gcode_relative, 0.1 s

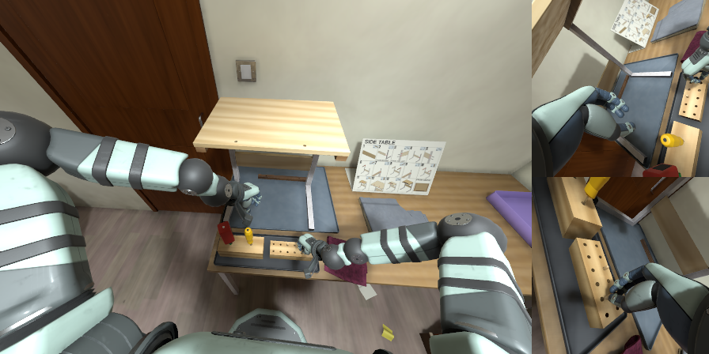R 408 -117 91, 1 -1 -100, 85 52 0, 0, tips 13 34 104, 20 45 105, 5 47 105, -8 36 47. L 441 83 334, 0 0 -100, -88 48 0, 18, tips 12 -24 105, 20 -55 105, 5 -54 105, -8 -34 56. Base. Head 6 48. Camera 133 7 823, 67 7 -74, 10 -100 0

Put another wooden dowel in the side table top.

T1 G91 G1 X0.0 Y0.0 Z4.1 A0.0 B0.0 C0.0 S0.1
T1 M100 (middle) 0.2 -0.9 0.4
T2 G91 G1 X0.0 Y0.0 Z0.0 A0.0 B0.0 C0.0 S18.1
